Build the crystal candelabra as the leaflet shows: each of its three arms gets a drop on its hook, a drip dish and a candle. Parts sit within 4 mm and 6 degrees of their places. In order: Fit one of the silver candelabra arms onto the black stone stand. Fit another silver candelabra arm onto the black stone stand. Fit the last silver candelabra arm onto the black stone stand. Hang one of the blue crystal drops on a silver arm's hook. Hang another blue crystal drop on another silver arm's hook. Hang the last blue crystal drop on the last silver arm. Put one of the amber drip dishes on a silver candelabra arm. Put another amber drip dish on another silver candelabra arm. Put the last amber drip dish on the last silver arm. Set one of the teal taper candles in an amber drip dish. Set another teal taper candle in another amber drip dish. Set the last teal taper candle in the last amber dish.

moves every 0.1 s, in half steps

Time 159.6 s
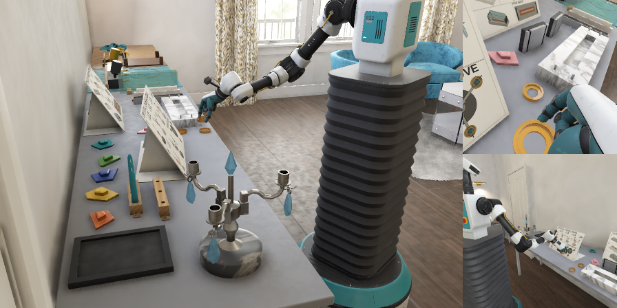C524 R468646683467593483451499587034t515513624i515578625m506545563r490542556l478542551e569596707

hold
hold
hold
B501500505
B501501514
B502502525
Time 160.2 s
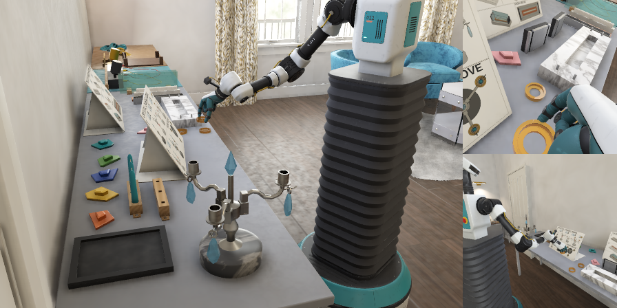C524 R468646680467593482449499586034t515513624i515578625m506545563r490542556l478542551e567596706

B503502534
B505503544
B506503553
B506504561
B507504569
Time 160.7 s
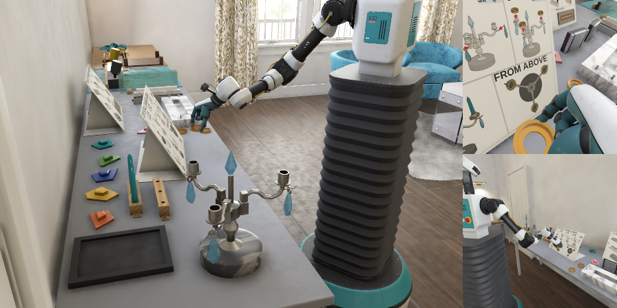C524 R464646653470593477438499578034t515513624i515578625m506545563r490542556l478542551e558596690

B507505574
B508505579
B508506583
B509506585
B508506586
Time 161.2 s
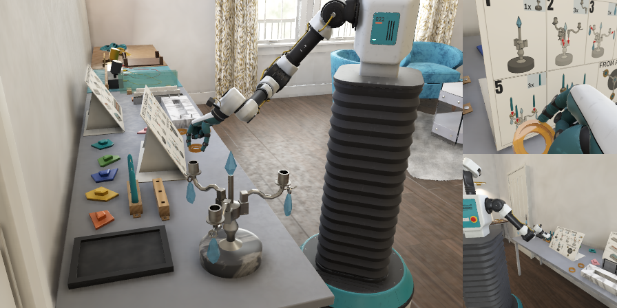C524 R468646593478593469417499556034t515513624i515578625m506545563r490542556l478542551e547596660

B508505585
B508505584
B508505581
B508505576
B507505572
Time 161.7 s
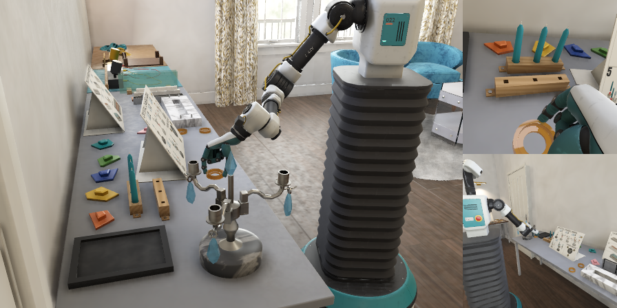C524 R490646540488593465404499529034t515513624i515578625m506545563r490542556l478542551e546596627

B506504564
B506504557
R503496503497500500500 B505503548
B504502539
Rt502516499r500501500 B503501529
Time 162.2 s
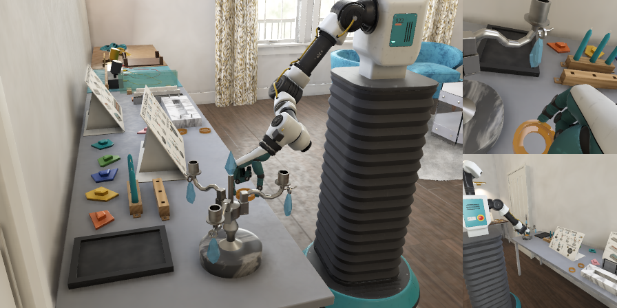C524 R512646509495592462401499511034t515513624i515578625m506545563r490542556l478542551e550596605

R500496503 B502501519
B501501509
hold
hold
hold
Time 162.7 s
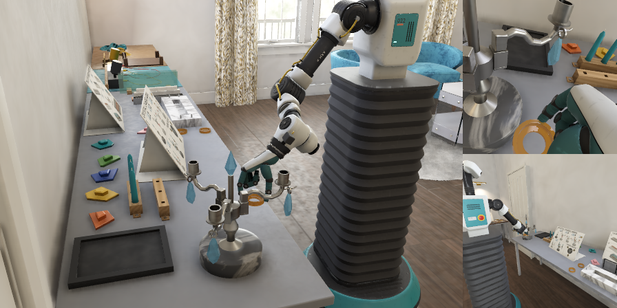C524 R517646504496592462400499507034t516513625i515579625m506545563r490543556l478542551e551596602

hold
hold
R503468486501504504500
R505438473505506509500
R508406468508508512500
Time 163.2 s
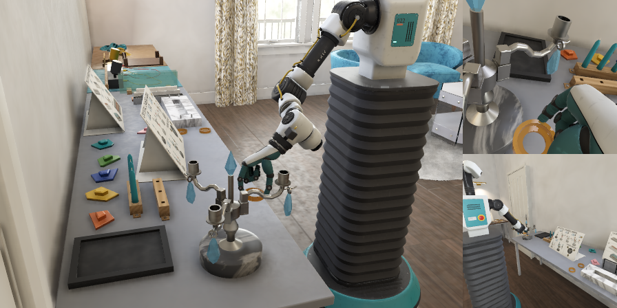C524 R517641502493593463400497509034t516513625i515579625m506545563r490543556l478542551e552596598

R508392473508510514500
R511382476505510514500
R513382479503508511500
R523386475498504507500
R535396467494502503500t500515498
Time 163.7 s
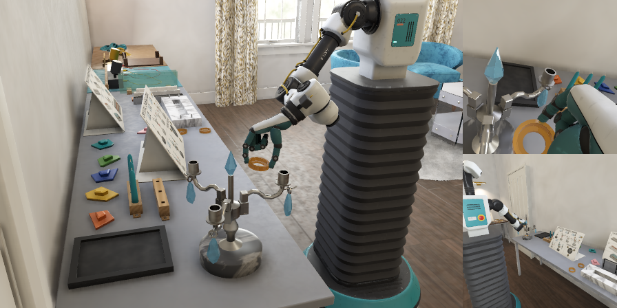C524 R519614496482593467402487515034t516513625i515579625m506545563r490543556l478542551e554593586

R558432453492502491500
R572470445491500484500
R568512452493498484500
R549532467495496489500
R526528487
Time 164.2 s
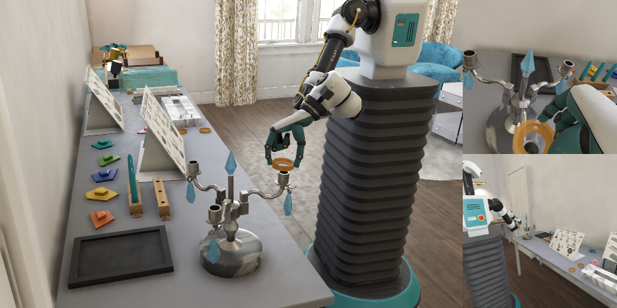C524 R534610484492592462401497515034t516513625i515579625m506545563r490543556l478542551e567595575

hold
R503498503
hold
hold
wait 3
R501494504
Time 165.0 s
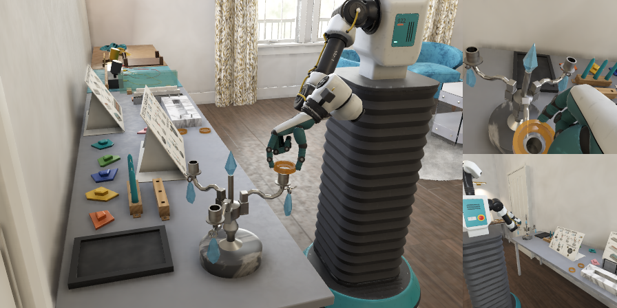C524 R534611484492592461401498515034t516513625i515579625m506545563r490543556l478542551e568596575

hold
hold
hold
R501502501499500499500
R501506501
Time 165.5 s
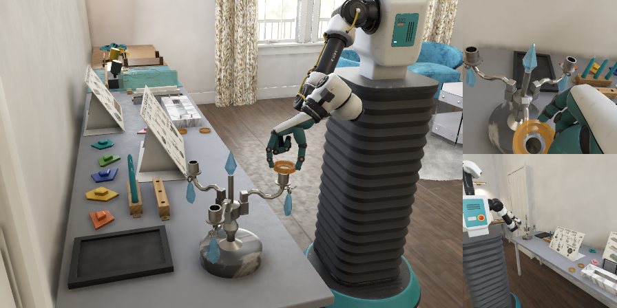C524 R534611484492592461401498515034t516513625i515579625m506545563r490543556l478542551e568596575

R500508503
R501506504
R503504503
R503504503
R501504501
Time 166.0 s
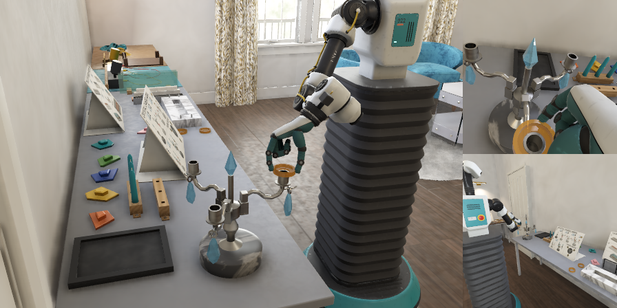C524 R534613484493592461401499515034t516513625i515579625m506545563r490543556l478542551e568596576

R501506501
hold
hold
hold
R500504503499502501500
R500512503
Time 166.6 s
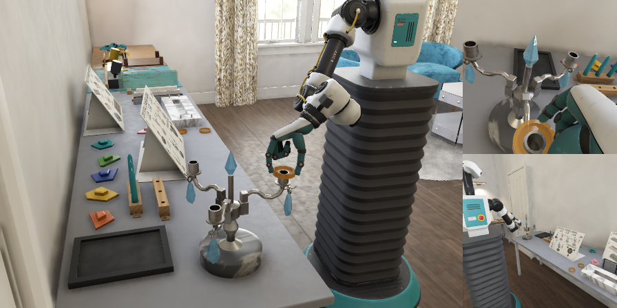C524 R534615484493592461401499515034t516513625i515579625m506545563r490543556l478542551e568597576

R503518503
R501516501
R501512501
R501508501t500512499i501488499
Rt500504500i500496500
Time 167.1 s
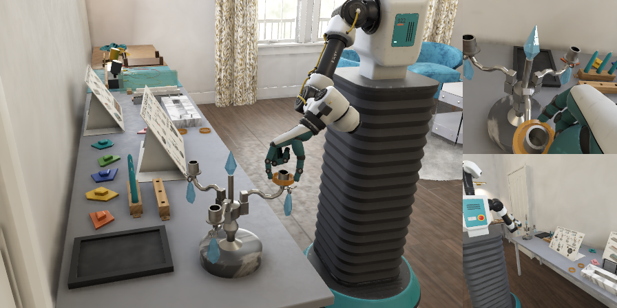C524 R534619484492591460401498516034t516513625i515579625m506545563r490543556l478542551e569598577

Rt500499500i500501500
Rt500497500i500503500
Rt500495500i500505500
Rt500492500i500509500m500499505r500498503l501498502
Rt499495500i500507500m500500506r500497504l501497504
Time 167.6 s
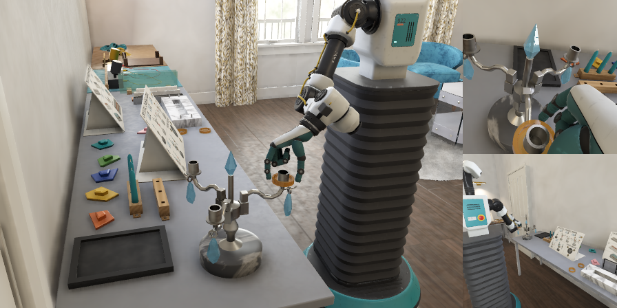C524 R534620484492591460401498516040t516509625i515583626m506545563r490543556l478542551e569598577

Ri500504500m500500506r500499505l500498504
Rm500500506r500499503l500499503
Rm500499505
Ri500499500r500500502l500500502
Rm500500502r500500502
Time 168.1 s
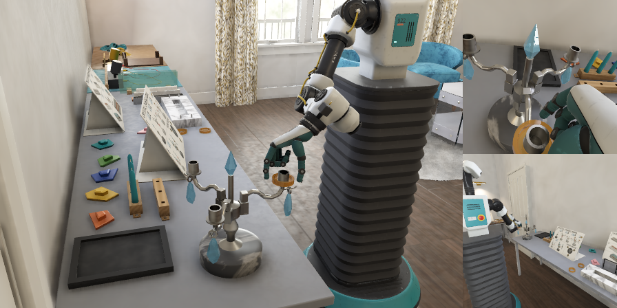C524 R534619484492591460401498516046t515505625i515588626m506543574r490541563l478540557e569598577

Rl500500502
Rr500500502
R501482501t500502500i500498500r500500502l501500502
R501454501t500498500i500501500r500500503l501500502
R504438513500502500500t501503500i501497500m500500499r500500501l501500501
R506444536503504500500t500499500i500502500m500500501r500500501l500500501
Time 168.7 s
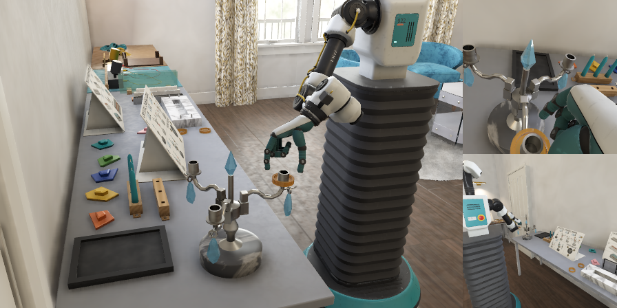C524 R534612485492591460401498517045t515505625i515587626m506544574r490540566l479539559e567596576

R507480560506508500500m500500501
R502522578508510500500m500500501
R489560579508512500500
R471580569506514500500
R455586548503516500500
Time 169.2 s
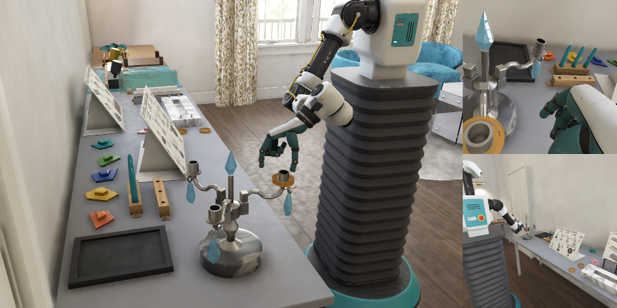C524 R531622502488593466403497526047t515505625i515589626m506543575r490540566l479539560e560598589

R444590534500514497500
R439590525499512499500
R434588524496512498500
R441580523496510498500
R449566521496508498500
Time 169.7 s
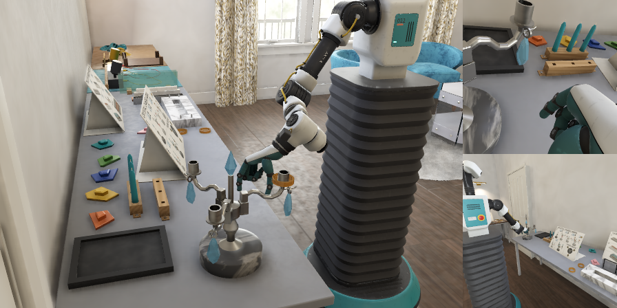C524 R515644508486593465406499535047t515505625i515589626m506543575r490540566l479539560e556598596

R467544518499506499500
R484518509
hold
R503496500499500501500
hold
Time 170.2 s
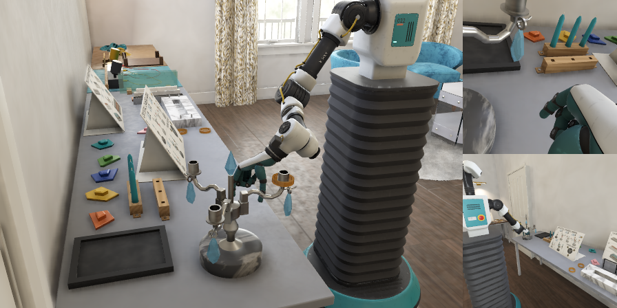C524 R512648510486593465407500537047t515505625i515589626m506543575r490540566l479539560e555598597

hold
hold
B499499495
B497498487
B495497476
B493496466
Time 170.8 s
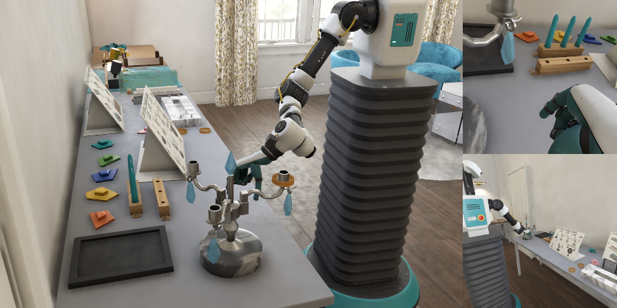C524 R507648515485593466409500541047t515504625i515589626m506543575r490540566l479539560e553598601

B491494456
B489493447
B487492440
B486492433
B485491427
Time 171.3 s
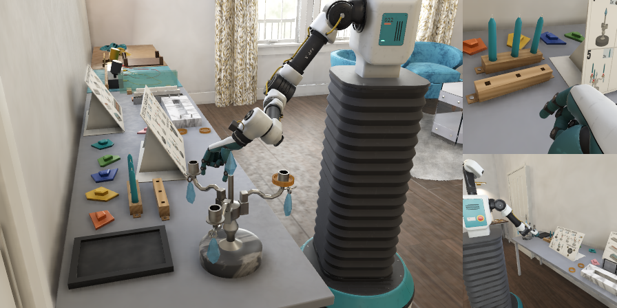C524 R484649549478593469418500557047t515504625i515589626m506543575r490540566l479539560e545598625

B483490421
B482490418
R501496503 B482490416
B482490415
B482489415
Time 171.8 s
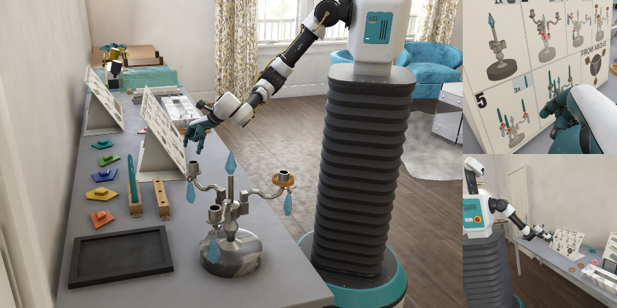C524 R462648608470593476438500579047t515504625i515589626m506543575r490540566l479539560e543598662

B482489416
B483490419
B484491423
B485491428
B486492434
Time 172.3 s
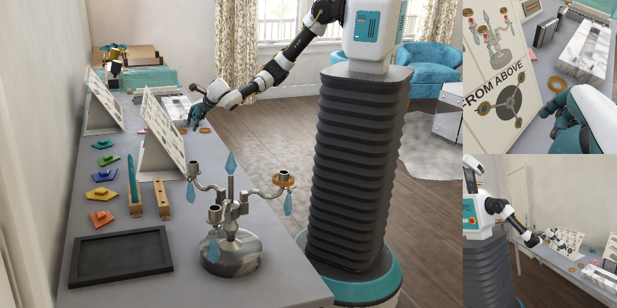C524 R457648668465593486463500593047t515504625i515589626m506543575r490540566l479539560e550598698

B487493441
B489494450
B492494459
B494495468
B496497479
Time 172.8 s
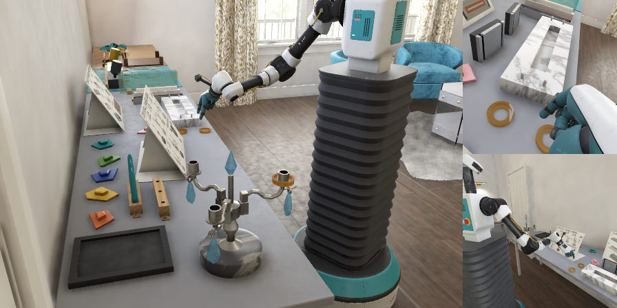C524 R463648704463592492479500598047t515504625i515589626m506543575r490540566l479539560e560598718

B498499489
hold
hold
hold
hold
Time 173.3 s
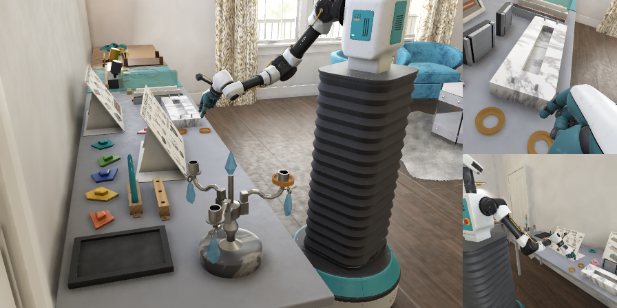C524 R464648708463593493481500598047t515504625i515589626m506543575r490540566l479539560e561598719

hold
hold
hold
R504498497
R515512493500504500500
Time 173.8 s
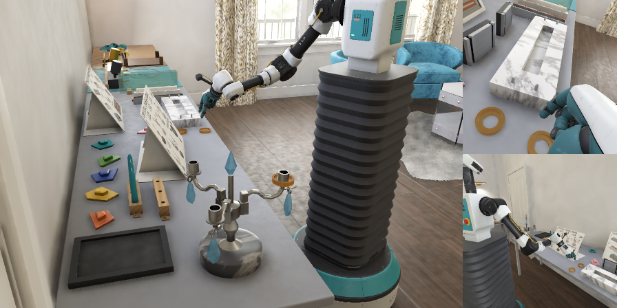C524 R464649708463592493481500598047t515504625i515589626m506543575r490540566l479539560e561598719

R526528489500508500500
R531540492500510500500
R527542501500508500500
R513544528500506500500
R500542553500506500500
